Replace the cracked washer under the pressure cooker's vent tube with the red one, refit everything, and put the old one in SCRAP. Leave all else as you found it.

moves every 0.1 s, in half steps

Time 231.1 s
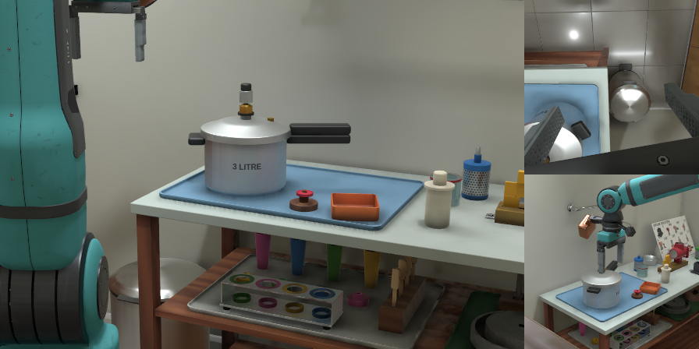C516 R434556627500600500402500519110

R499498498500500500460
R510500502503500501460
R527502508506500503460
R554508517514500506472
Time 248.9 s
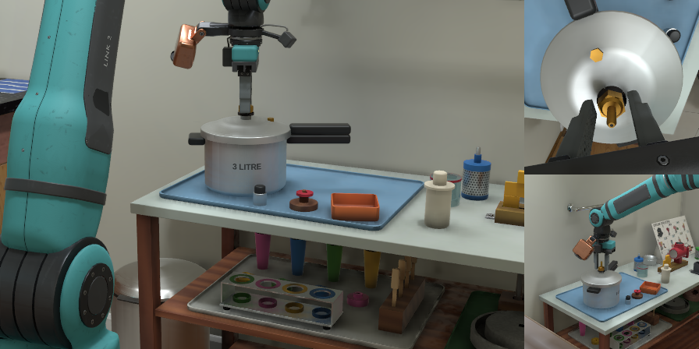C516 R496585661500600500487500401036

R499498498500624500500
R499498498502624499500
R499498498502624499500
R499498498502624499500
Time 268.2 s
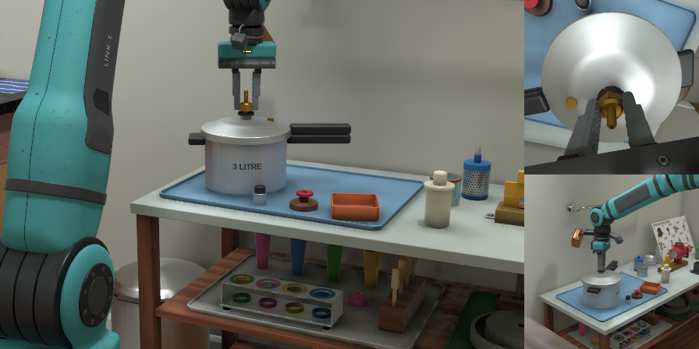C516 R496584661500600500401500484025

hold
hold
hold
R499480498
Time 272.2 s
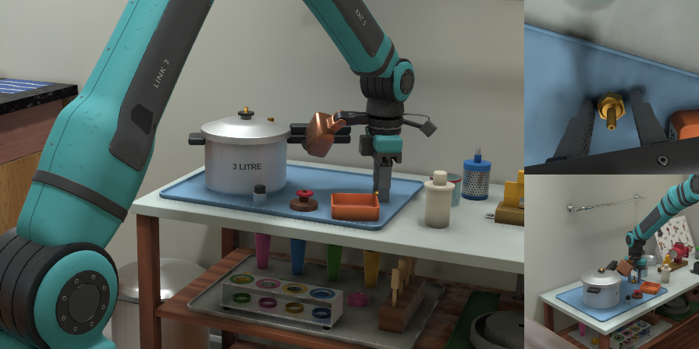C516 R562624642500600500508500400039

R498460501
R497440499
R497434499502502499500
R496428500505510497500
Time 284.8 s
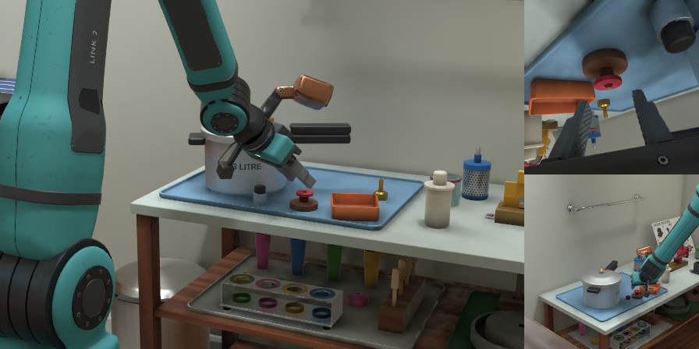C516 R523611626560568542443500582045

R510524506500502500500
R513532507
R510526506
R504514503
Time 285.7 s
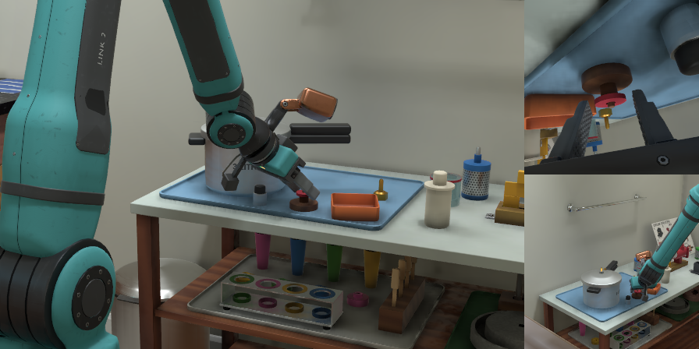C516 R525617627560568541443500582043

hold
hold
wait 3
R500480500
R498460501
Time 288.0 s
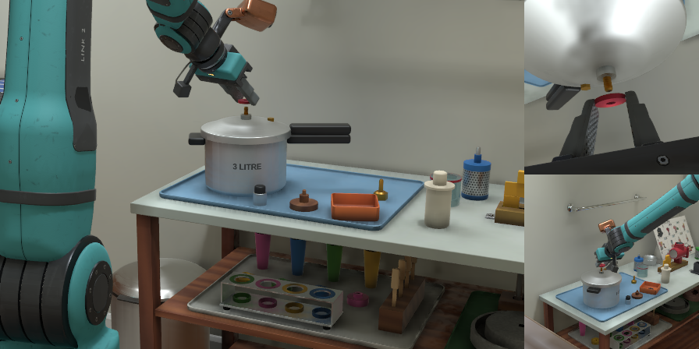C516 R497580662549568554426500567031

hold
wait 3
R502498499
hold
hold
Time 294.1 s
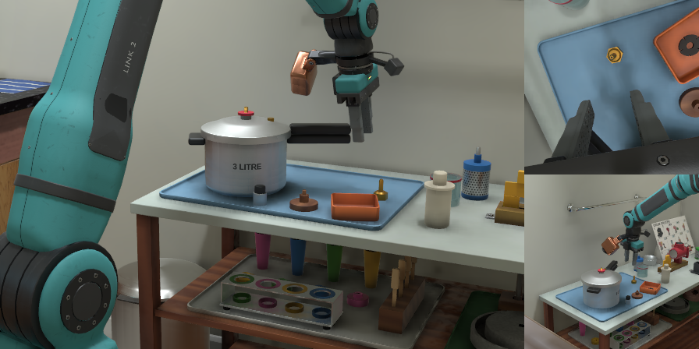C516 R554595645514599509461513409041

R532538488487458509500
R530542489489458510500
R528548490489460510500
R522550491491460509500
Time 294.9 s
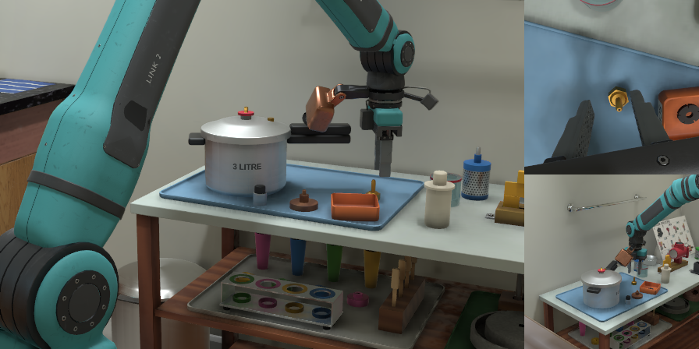C516 R562612642501600500506500400041

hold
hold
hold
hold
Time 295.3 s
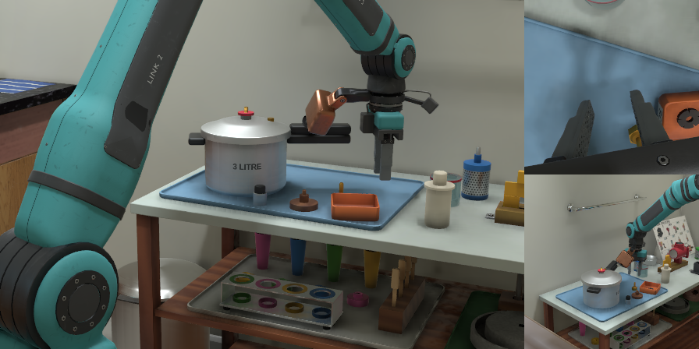C516 R562613642500600500509500400041

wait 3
R497496499
hold
hold
R495494498500508500500
R492488497500516500500
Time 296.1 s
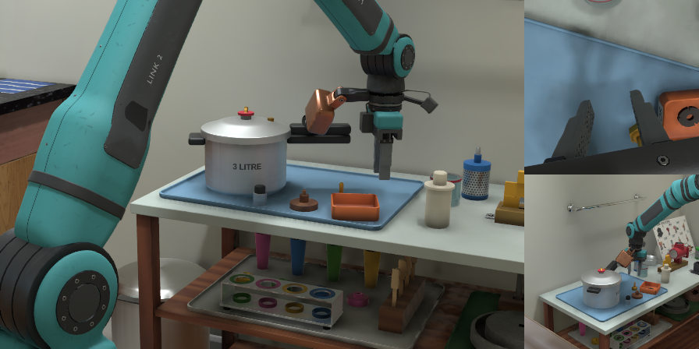C516 R562613642500600500506500400041

R489482497500526500500
R488476495500534500500
R486476494500540500500
R485474492500544500500
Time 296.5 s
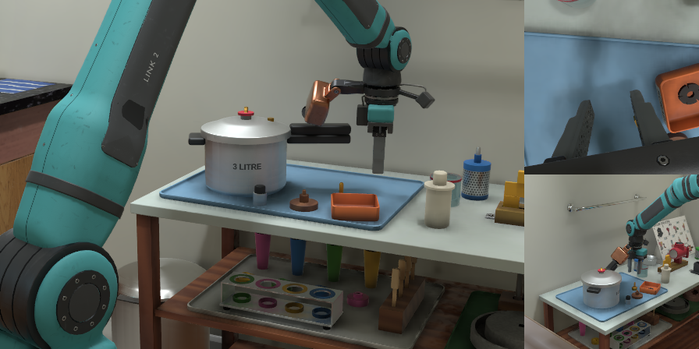C516 R560609641500600500484500401041

R486476494500546500500
R486476494500546500500
R486478496500546500500
R486478494500544500500
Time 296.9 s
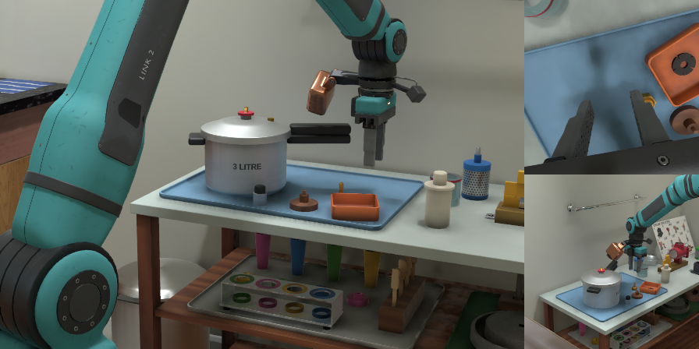C516 R557605641500600500455500411041

R486478496500544500500
R488478495502544499500
R488478495502546499500
R487480493500546500500
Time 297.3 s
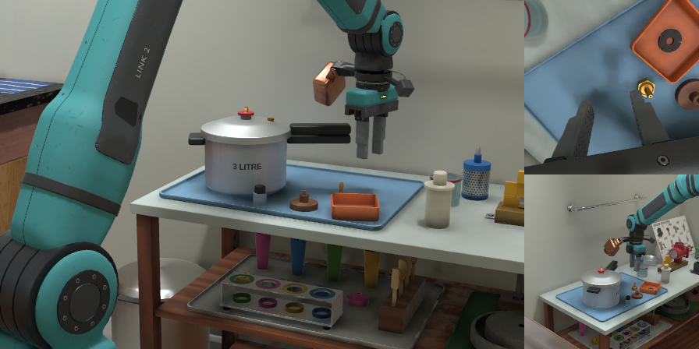C516 R555602640500600500431500427041

R486482496500546500500
R486482496500544500500
R486480496500544500500
R488480495500544500500
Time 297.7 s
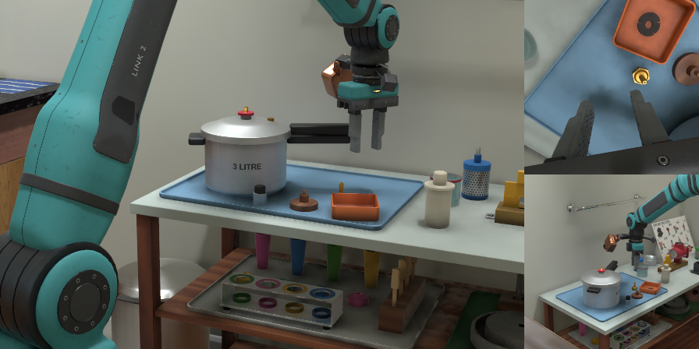C516 R553599639500600500413500450041

R488480495500546500500
R488482495500546500500
R488482495500544500500
R489482497499544498500
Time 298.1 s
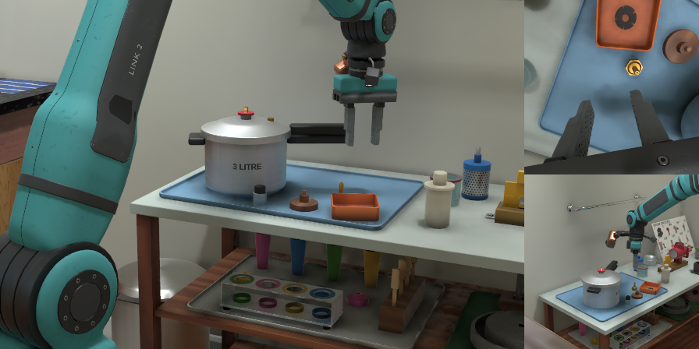C516 R551596638499600500403499478041

R489482497501544497500
R489482497502546499500
R488482495502546499500
R488482495500546500500
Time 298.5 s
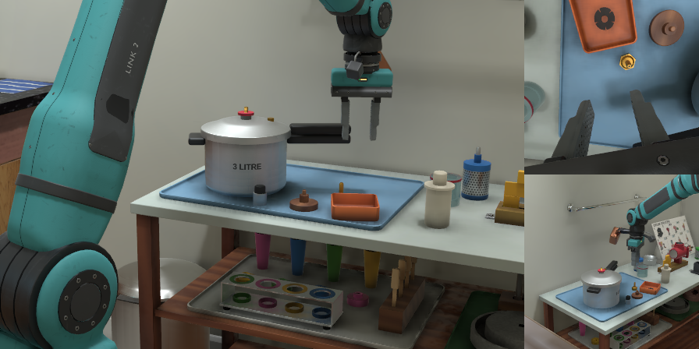C516 R550593638500600500400500507041

R488482495500544500500
R489484497500544500500
R489484497500544500500
R488484495500544500500
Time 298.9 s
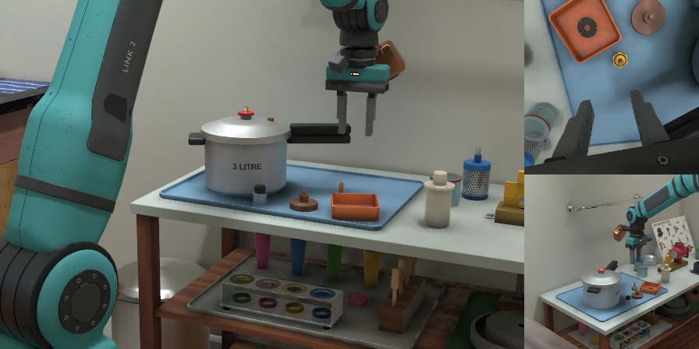C516 R548591638500600500407500536041

R488482495500546500500
R488482495500546500500
R489482497500546500500
R489484497500544500500
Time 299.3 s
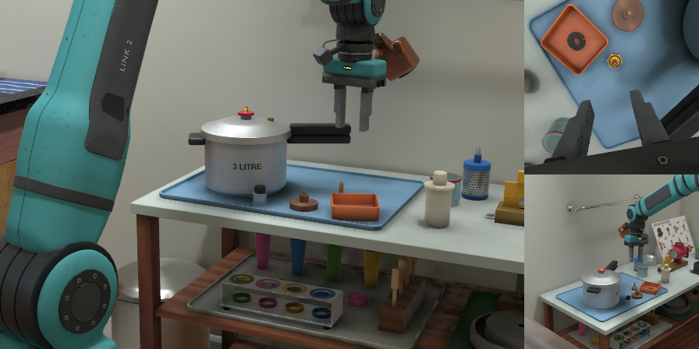C516 R546588637500600500421500562041

R488484495500544500500
R488484495500544500500
R488484495500544500500
R488484495499546498500
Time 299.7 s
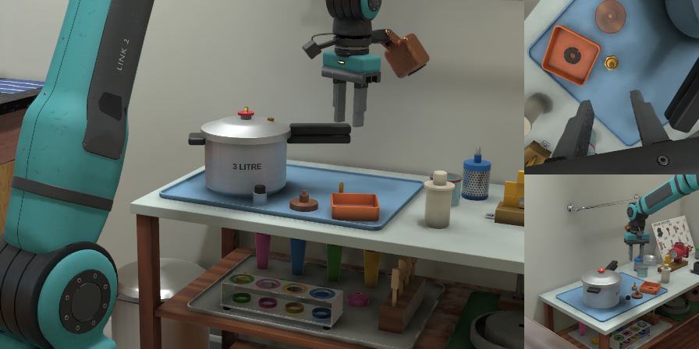C516 R544586636500600500442500582041

R488486495499546498500
R486486496500546500500
R488494495500544500500
R491502496500544500500
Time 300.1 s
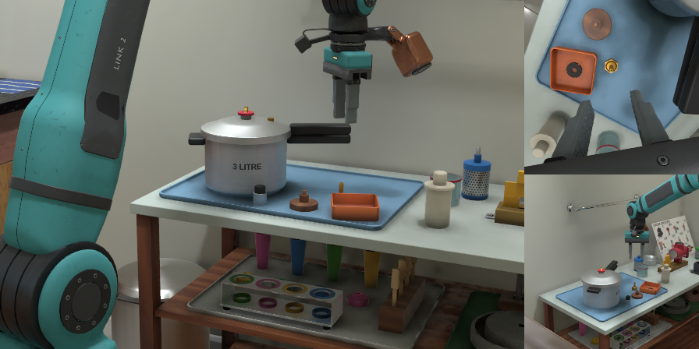C516 R542584635500600500469500595041

R495510498500544500500
R497514499500544500500
R497514499500544500500
R497514499500546500500
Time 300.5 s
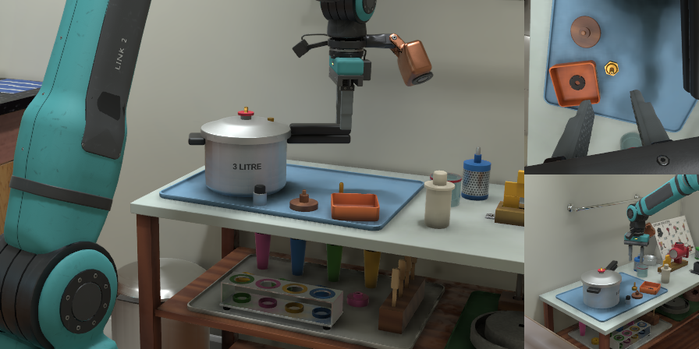C516 R542587635500600500497500600041

R497512499500546500500
R499512498500542500500
R499508498500528500500
hold
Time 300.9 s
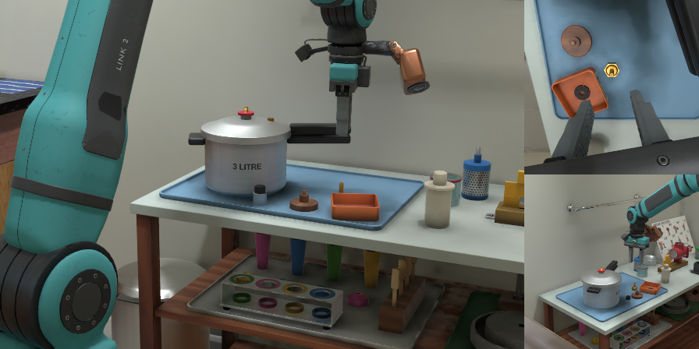C516 R542590635500600500521500598041

hold
hold
R497502499500516500500
R497510499500532500500
R499514498500544500500
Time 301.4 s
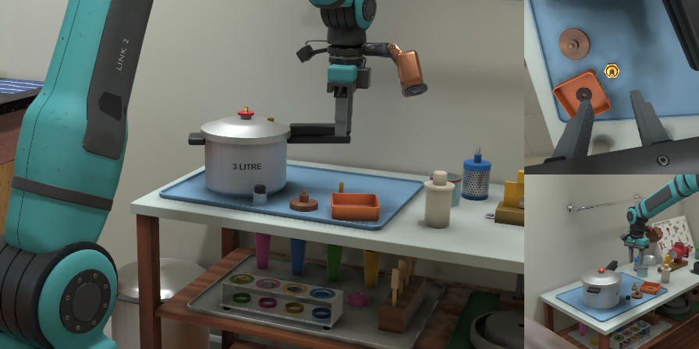C516 R542591635500600500530500595041

R499516498501546497500
R499514498501546497500
R497514499500544500500
R498514501500544500500
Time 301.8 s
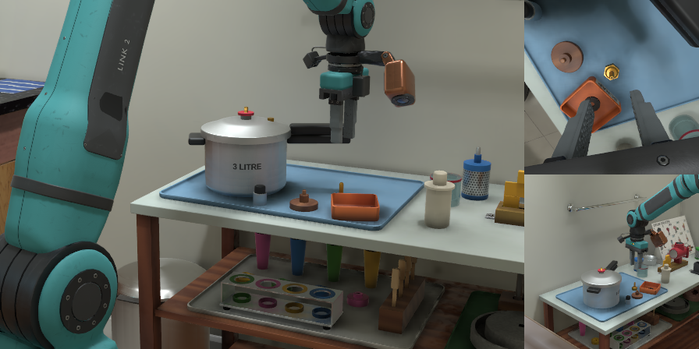C516 R542594635500600500556500583041

R500516500500546500500
R499516498500546500500
R499516498500546500500
R497516499500544500500
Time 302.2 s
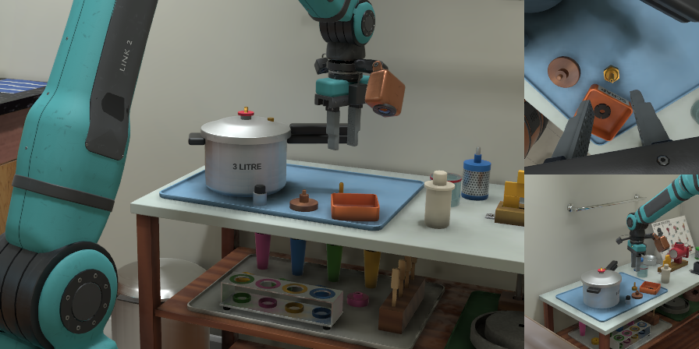C516 R542597635500600500578500562041

R497516499500544500500
R497516499500544500500
R499516498500546500500
R499518498500546500500
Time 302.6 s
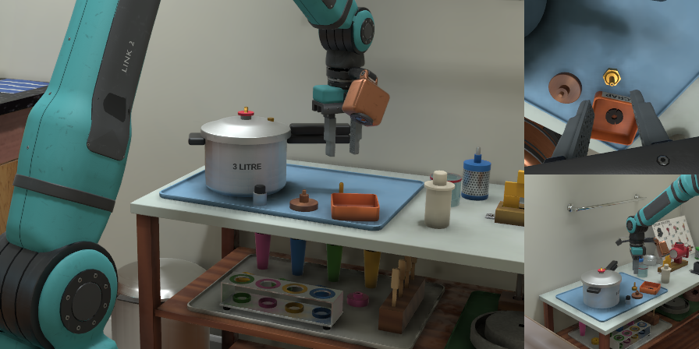C516 R542601635500600500593500537041

R499518498500544500500
R497518499500544500500
R497518499500544500500
R500520500502546499500
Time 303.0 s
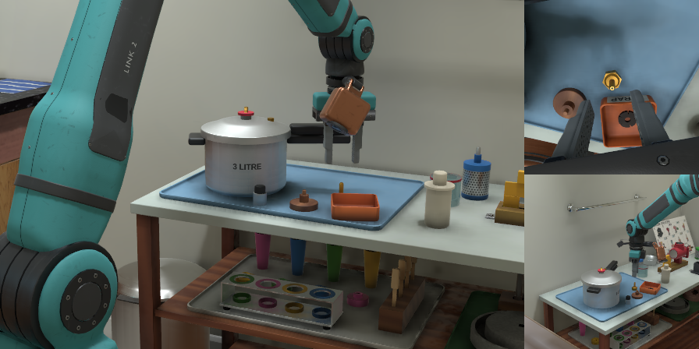C516 R542605635500600500600500509041

R500520500502546499500
R499522498500544500500
R497522499500544500500
R497524499500544500500
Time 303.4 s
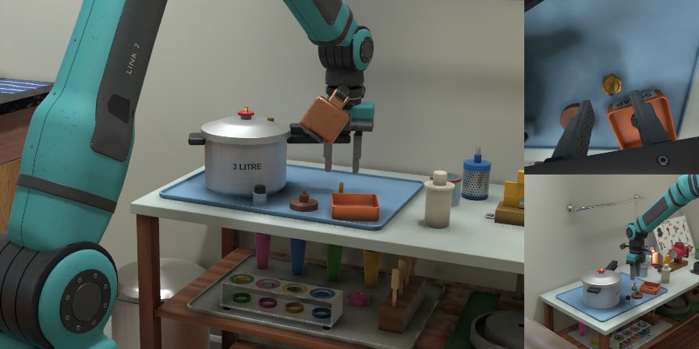C516 R542609635500600500598500479041

R499522498500542500500
R499522498500534500500
R499522498500524500500
R497532499
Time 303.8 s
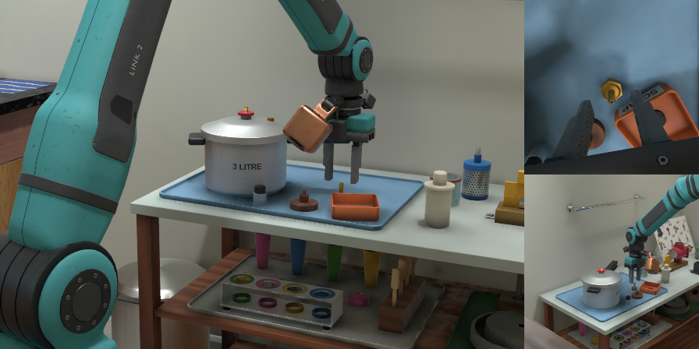C516 R542614635500600500590500457041

R497540499
R500544500
R499540498
R499524498
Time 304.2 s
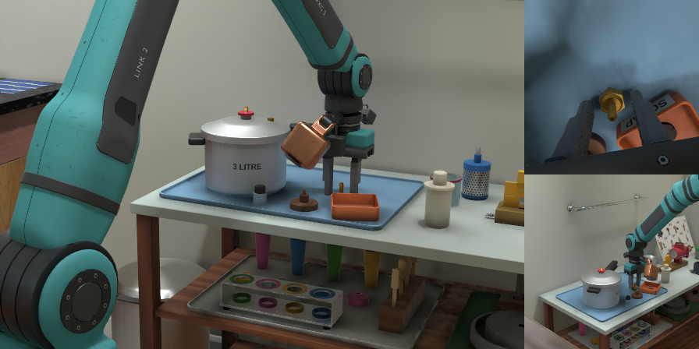C516 R542622635500600500590500456041

hold
hold
hold
hold
R498498501500500500480
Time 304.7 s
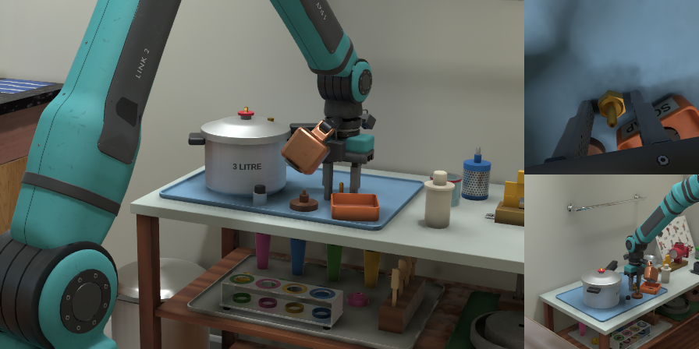C516 R542624635500600500590500456041

hold
R499498498
hold
R499498498
hold
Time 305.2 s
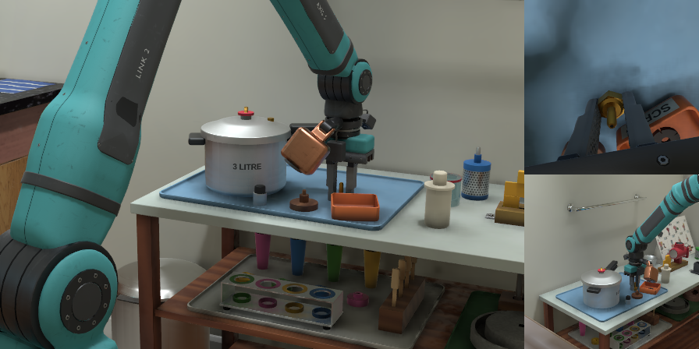C516 R542624635500600499590500456025

hold
R497478499
R497460499
R499444498502492499500
R499446498502482499500
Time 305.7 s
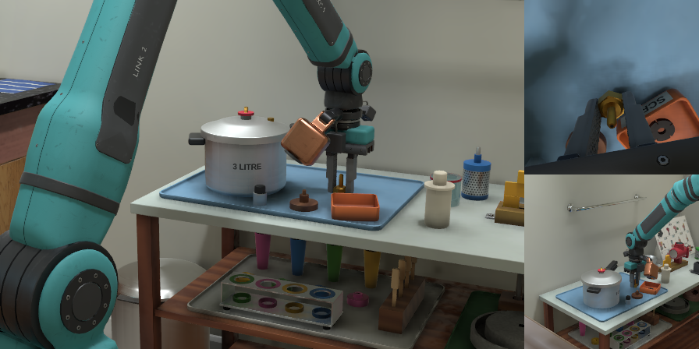C516 R542618635500600500590500457025

R499454498500470500500
R498462501500462500500
R496468502500456500500
R496472502500454500500
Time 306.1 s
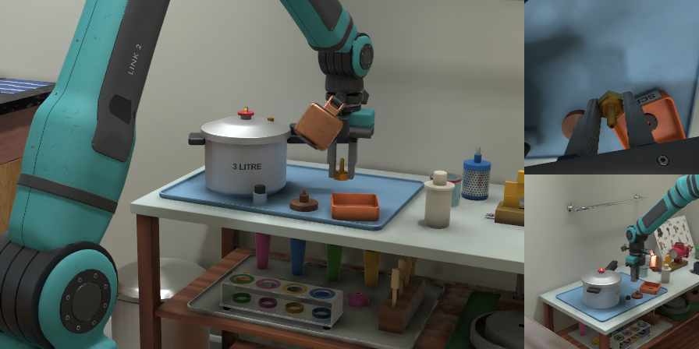C516 R542611635500600500598500479025

R494472501500456500500
R494474501500456500500
R492474502500456500500
R492476502499456498500
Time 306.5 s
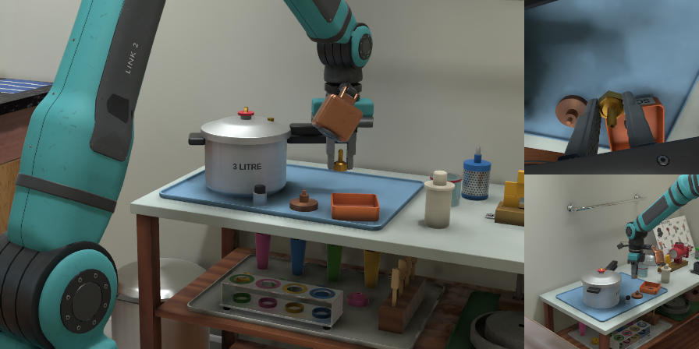C516 R541607636500600500600500508025

R492476502499456498500
R492478502500456500500
R492478502500456500500
R491480505500456500500
